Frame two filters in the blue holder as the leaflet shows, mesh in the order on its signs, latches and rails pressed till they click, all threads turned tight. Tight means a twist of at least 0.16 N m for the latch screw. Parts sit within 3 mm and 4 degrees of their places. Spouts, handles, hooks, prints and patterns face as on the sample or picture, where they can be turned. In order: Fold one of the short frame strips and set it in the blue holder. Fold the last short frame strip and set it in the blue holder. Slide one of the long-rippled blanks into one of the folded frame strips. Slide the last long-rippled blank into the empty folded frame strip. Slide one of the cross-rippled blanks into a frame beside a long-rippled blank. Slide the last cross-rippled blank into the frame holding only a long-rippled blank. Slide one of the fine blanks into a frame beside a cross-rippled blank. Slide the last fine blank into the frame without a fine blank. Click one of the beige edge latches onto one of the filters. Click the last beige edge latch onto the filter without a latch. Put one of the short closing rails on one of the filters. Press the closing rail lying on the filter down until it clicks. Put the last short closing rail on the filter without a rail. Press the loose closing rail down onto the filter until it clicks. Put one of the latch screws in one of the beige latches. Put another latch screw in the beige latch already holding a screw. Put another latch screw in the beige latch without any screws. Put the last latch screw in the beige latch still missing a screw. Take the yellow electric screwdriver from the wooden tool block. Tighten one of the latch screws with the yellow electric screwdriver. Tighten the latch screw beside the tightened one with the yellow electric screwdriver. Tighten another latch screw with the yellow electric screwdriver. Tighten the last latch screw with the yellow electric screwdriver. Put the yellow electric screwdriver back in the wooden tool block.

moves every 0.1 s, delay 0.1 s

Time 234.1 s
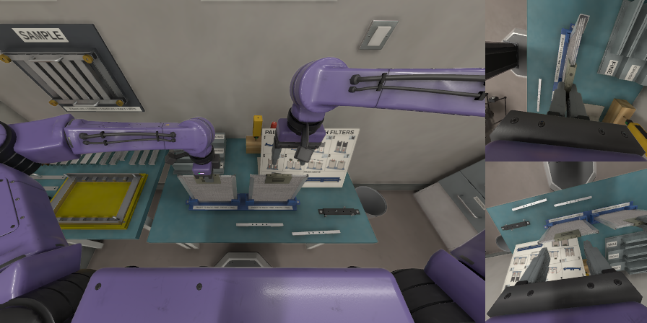C555 R532590315500600501400500503066e603523273 L471624320499600501500499600010e395551293 E500555

L500506500
L500502500
L500499501
L500496501
L500493500
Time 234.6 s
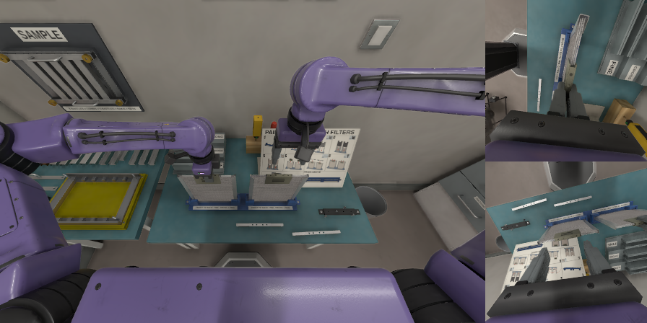C555 R532590315500600501400500503066e603522272 L471623320499600500500500600010e395550292 E500555

L500492500
hold
hold
hold
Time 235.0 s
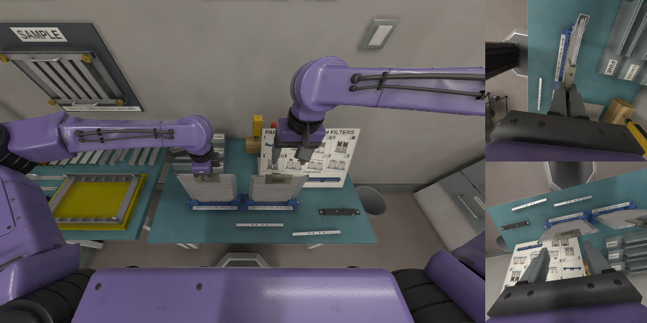C555 R532590315500600501400500503066e603522272 L471621320499600500500500600010e395549291 E500555

hold
L500504500
L500507500
L500507500
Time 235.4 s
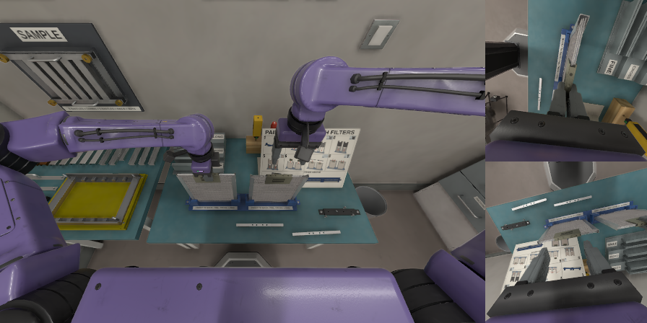C555 R532590315500600501400500503066e603522272 L471622320499600500500500600010e395550291 E500555

hold
hold
hold
L500500499500500499516
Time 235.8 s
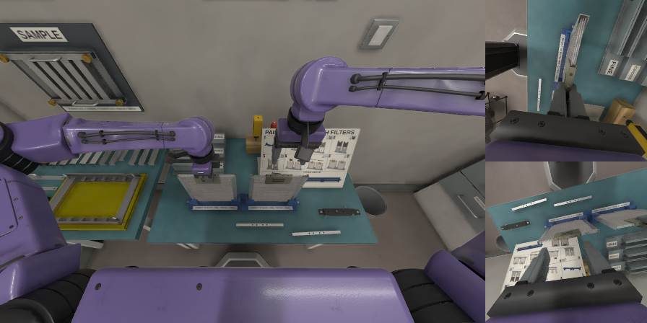C555 R532590315500600501400500503066e603522272 L471623320499600500500500600010e395550292 E500555

hold
hold
L500500500
hold
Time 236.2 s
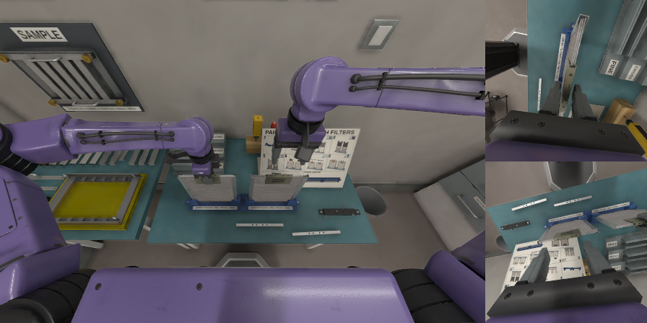C555 R532590315500600501400500503066e603522272 L471623320500600500500500600026e394550291 E500555

hold
R493513495500492500460 L500483500e498495497
R486525490500484500460 L497468500e497488493
R480536485500478500460 L484463500e486488483
R479538484500476500487 L467471500e475495474
R478539484500475500500 L453482500e466506467
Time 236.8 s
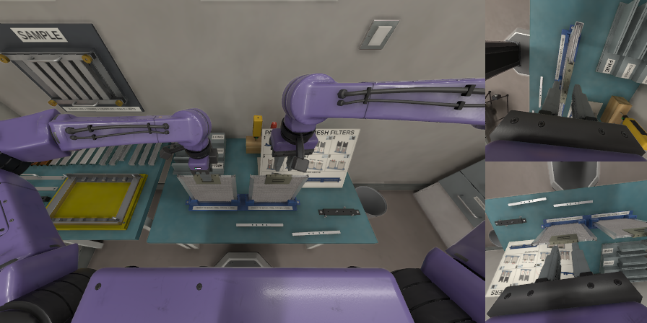C555 R528597313500600501401500489025e602524276 L470616320500600500500500600026e393548289 E500555

R478538484500475500500 L445490500e464512463
R478538484500475500500 L442496500e465517461
R479538484500476501500 L445498500
R479539484500476501500 L462499499
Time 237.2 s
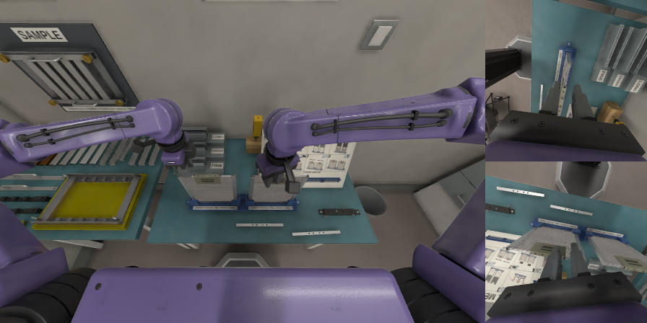C555 R520612307501600500410501457021e596530287 L451611320501600500500500600026e379552274 E500555

R480539484500476501500e480519525 L480499499
R480539485500475500500e478522526
R481540486500475500500
R482541487500476500500
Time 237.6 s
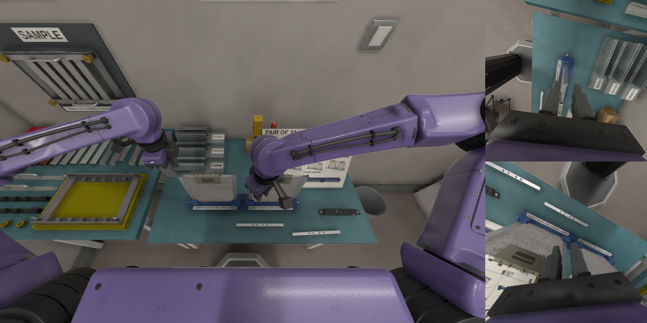C555 R514623302500600500423500436021e591535293 L444611320501600500500500600026e376554270 E500555

R483541487500476501500
R484542487500476501500e478529520
R485542488500475501500e479532519
R487543490500475500500e478533517
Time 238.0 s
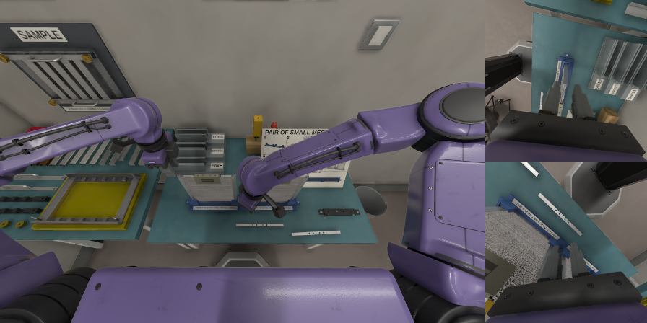C555 R507639297500600500447500415021e580546302 L444611320500600500500500600026e376554270 E500555

R488544491500476500500e480534515
R490545493500476500500e483535513
R491545494500476501500e483536510
R494546495500475501500e487536508 L500500500
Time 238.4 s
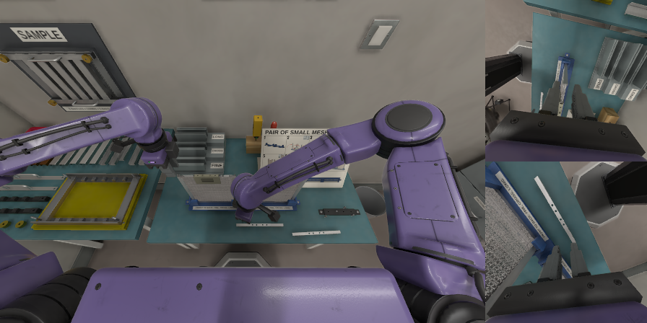C555 R504652295500600500470500405021e575554306 L444610320500600500500500600026e376554270 E500555

R496545496500477501500e490534506
R499538498500484500500e493528504
R500529499e494521502
R500517500501497500500
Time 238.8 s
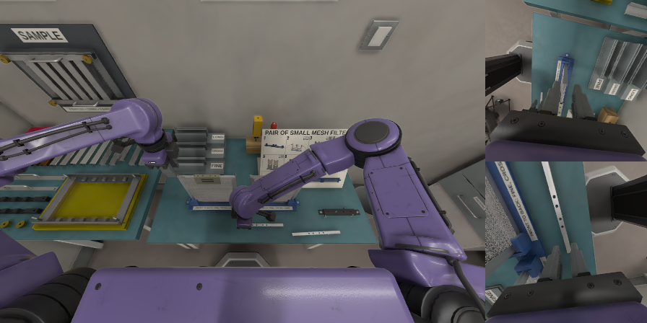C555 R502669293500600499497499400021e570569309 L444611320500600500500500600026e376554270 E500555

R500508500
hold
hold
L500500500
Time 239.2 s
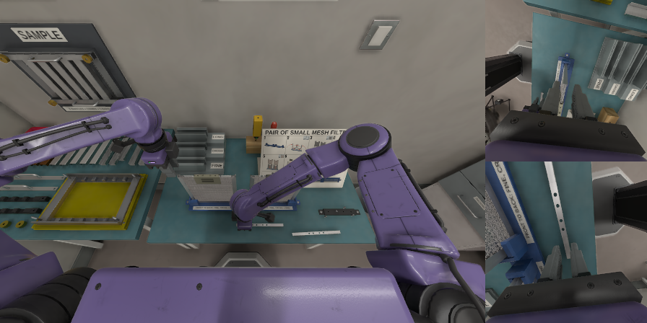C555 R502672293500600500498500400021e570569309 L444611320500600500500500600026e376554270 E500555

hold
R500504500
R500511499500499500500
R500516499
R500517499
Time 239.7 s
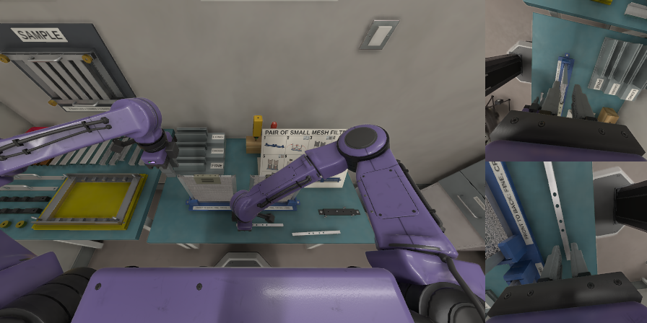C555 R502674293500600500499500400021e569570309 L444611320500600500500500600026e376554270 E500555

R500515500500499500500
R500515500
R500512500e500512499
Re500509499
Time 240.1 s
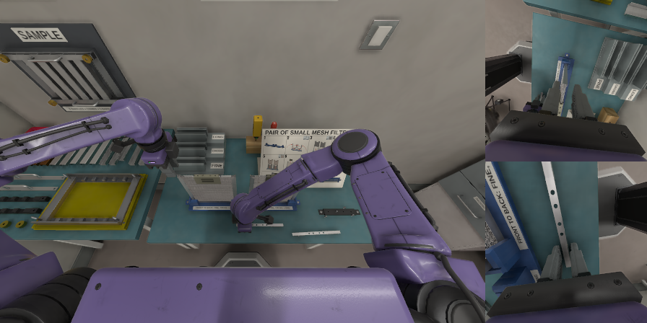C555 R502680293500600500500500400021e568575309 L444611320500600500500500600026e376554270 E500555

hold
hold
hold
R500500500500500500479
hold
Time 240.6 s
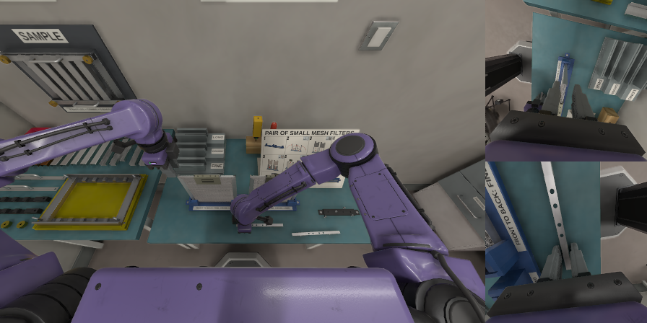C555 R502681293500600500500500400021e568576309 L444612320500600500500500600026e376554270 E500555

hold
hold
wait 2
R500485500
R500470500499500500500
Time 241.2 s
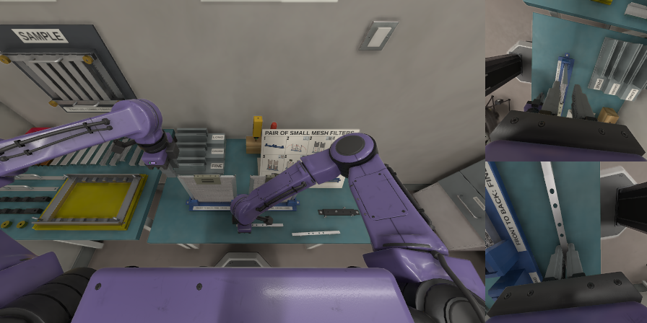C555 R502680293500600500500500400010e568576309 L444611320500600500500500600026e376554270 E500555

R500451499496500500500e514467499
R501441498492500500500e518465496
R501434497490500500500e522464494
R501432498489500500500e522465492
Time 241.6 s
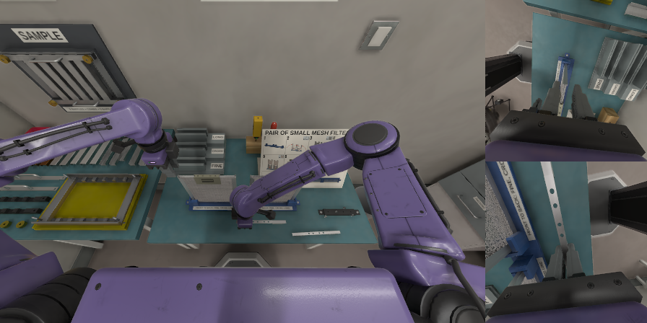C555 R502664293500600495500495400010e572566309 L444611320500600500500500600026e376554270 E500555

R502431501488500500500e522466490
R503432505488500500500e521471489
R506433511487500500500e521475488
R509435518487500499500e521477488
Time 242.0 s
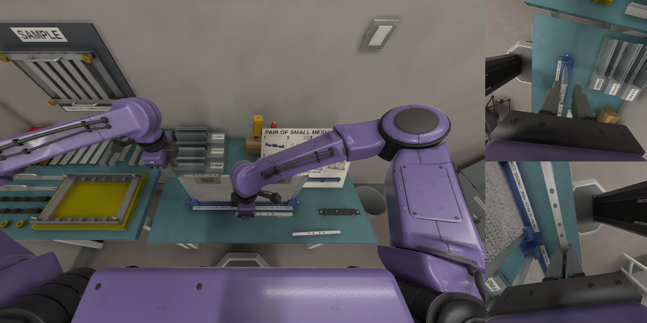C555 R503641294499598483499483402010e579555305 L444610320500600500500500600026e376554270 E500555

R513440527487500499500e518482489
R515445534488500500500e514486491
R518451541488500500500e510489493
R520456545488500500500e505491495
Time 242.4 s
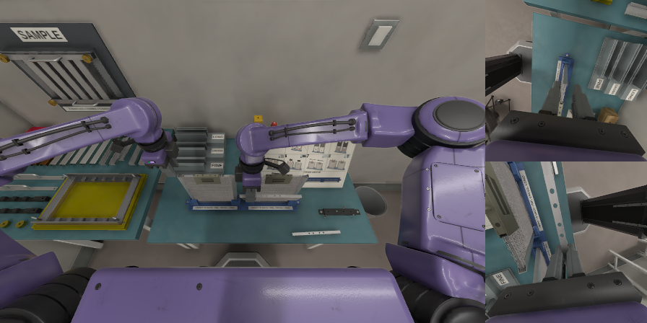C555 R508620304500595467499467405010e587547301 L444611320500600500500500600026e376554270 E500555

R522463549488500500500e498495499
R522471548489500500500e493498502
R516486535492500500500e493502503
R509501519e495506504
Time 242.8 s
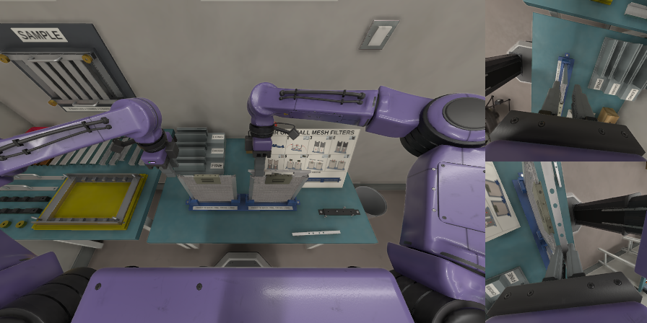C555 R514609318499590456499456410010e587546300 L444611320500600500500500600026e376554270 E500555

R503507506
hold
hold
R500501500
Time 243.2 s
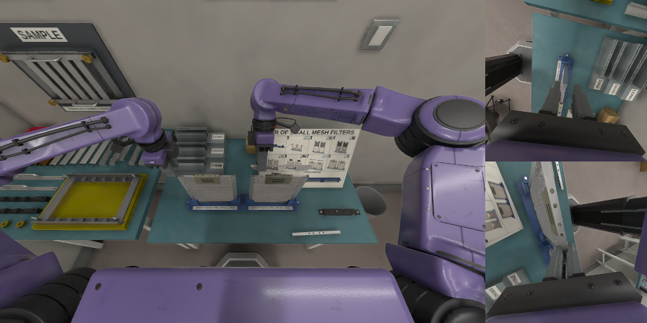C555 R515611321499589455499455411010e585548301 L444611320500600500500500600026e376554270 E500555

hold
hold
R500505500
R500510499
R500514499500499500500
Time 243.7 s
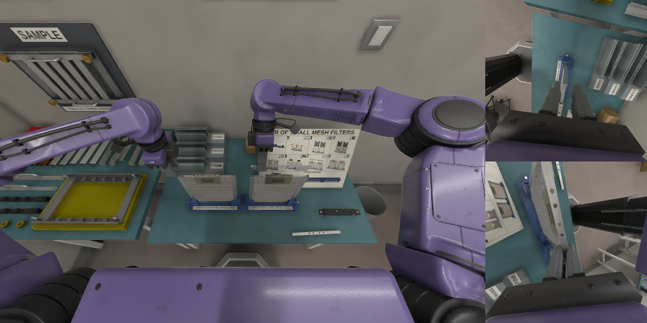C555 R515612321499589454499454411010e585548302 L444611320500600500500500600026e376554270 E500555

R500515500
R500515500
R500513500
R501509497
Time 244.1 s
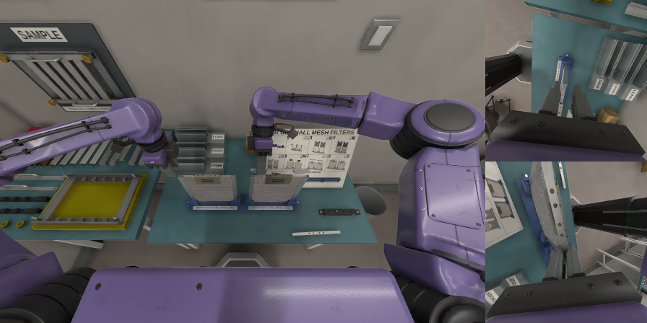C555 R515616321500589454500454411010e585550302 L444611320500600500500500600026e376554270 E500555

R501504495
R500501493
R500500493501500499500
R500500495506500499500
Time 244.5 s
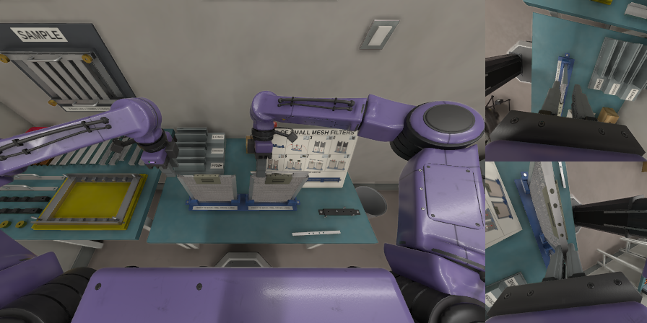C555 R515618320500589455500455411010e586551302 L443611320500600500500500600026e376554270 E500555

R500501497513500500500
R500501499518500500500e515494492
R500501499520500500500
R500501500520500500500
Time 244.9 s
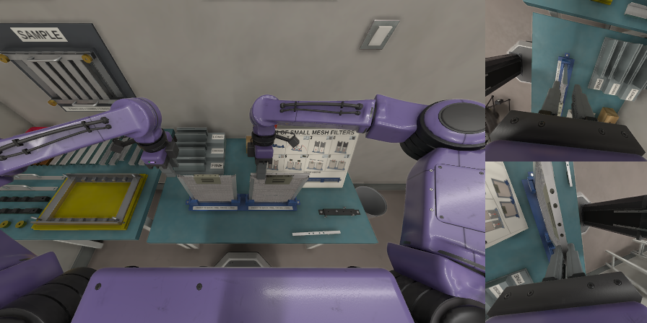C555 R516619319500595468500468405010e589549301 L444611320500600500500500600026e376554270 E500555

R500500500520500500500
R500500500520500500500
R500500500519500500500
R500501501513500500500
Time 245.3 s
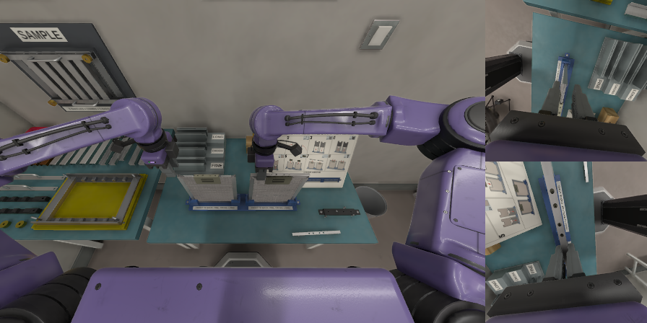C555 R516619319501600491499491400010e592546298 L444611320500600500500500600026e376554270 E500555

R500502503
R500505503
R500507502
R500506501
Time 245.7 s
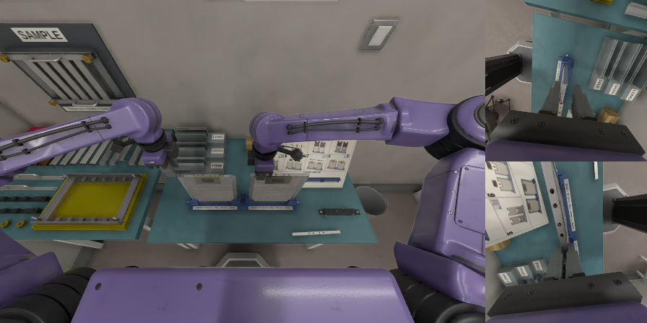C555 R516620319501600499499499400010e593544297 L444611320500600500500500600026e376554270 E500555

hold
R500502499
hold
R500502500500500500500
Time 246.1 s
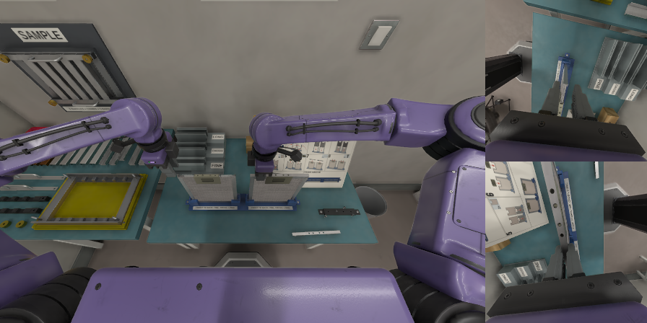C555 R515621320501600500499500400010e593545297 L444611320500600500500500600026e376554270 E500555

hold
hold
R500502500500500500511
hold
hold
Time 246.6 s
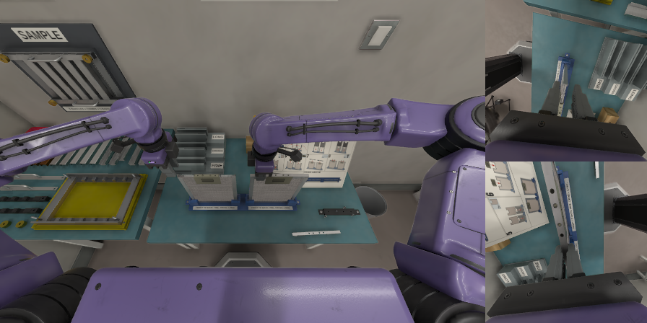C555 R515621320500600500499500400021e593545297 L444611320500600500500500600026e376554270 E500555

hold
R500492500e502500499
R500478499e503494496
R509472500
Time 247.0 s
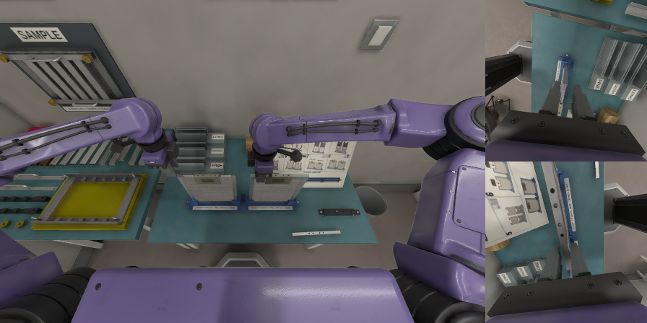C555 R515619319500600500500500400021e594545297 L444611320500600500500500600026e376554270 E500555

R524478499
R538489499
R547496499
R541499499e533509478
